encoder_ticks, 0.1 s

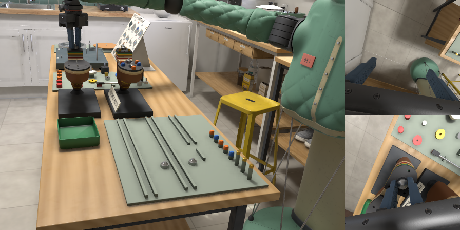R joints 105 58 -100 76 -83 94 75, 872 -570 1023, 0 0 -100, -84 -54 0, 23. L joints 4 110 11 114 114 -95 26, 564 562 1157, 0 0 -100, 0 -100 0, 110. Torso joints 568. Base. Camera 1142 788 1306, -44 -81 -39, -89 45 7
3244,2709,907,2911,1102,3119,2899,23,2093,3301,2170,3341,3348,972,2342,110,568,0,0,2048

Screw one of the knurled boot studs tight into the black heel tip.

3243,2708,908,2911,1101,3120,3213,13,2093,3301,2170,3341,3348,972,2342,110,568,0,0,2048
